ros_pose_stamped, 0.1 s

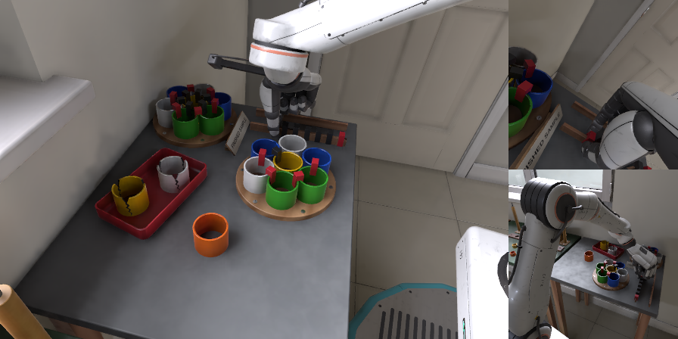R 614 -175 24, 0 -6 -100, 9 -99 6, 0, tips 21 50 176, 23 81 177, 9 62 102, -14 57 90, -30 56 82. Base. Camera 432 476 493, 25 -70 -67, -93 -37 5
pose: {position: {x: 0.6142, y: -0.1748, z: 0.0242}, orientation: {x: 0.998, y: 0.047, z: -0.001, w: 0.031}}
gripper: {position: 0.0000}
thumb: {thumb_x: 0.0215, thumb_y: 0.0503, thumb_z: 0.1759}
index: {index_x: 0.0227, index_y: 0.0813, index_z: 0.1773}
middle: {middle_x: 0.0090, middle_y: 0.0615, middle_z: 0.1021}
ring: {ring_x: -0.0139, ring_y: 0.0569, ring_z: 0.0902}
little: {little_x: -0.0299, little_y: 0.0555, little_z: 0.0815}
base: {forward: 0.0000, left: 0.0000, turn_left: 0.000}

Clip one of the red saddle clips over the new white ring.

pose: {position: {x: 0.6143, y: -0.1749, z: 0.0242}, orientation: {x: 0.998, y: 0.047, z: -0.001, w: 0.031}}
thumb: {thumb_x: 0.0234, thumb_y: 0.0711, thumb_z: 0.1692}
index: {index_x: 0.0258, index_y: 0.0609, index_z: 0.1696}
middle: {middle_x: 0.0090, middle_y: 0.0615, middle_z: 0.0972}
ring: {ring_x: -0.0139, ring_y: 0.0569, ring_z: 0.0864}
little: {little_x: -0.0291, little_y: 0.0565, little_z: 0.0782}
base: {forward: -0.0001, left: 0.0000, turn_left: 0.000}
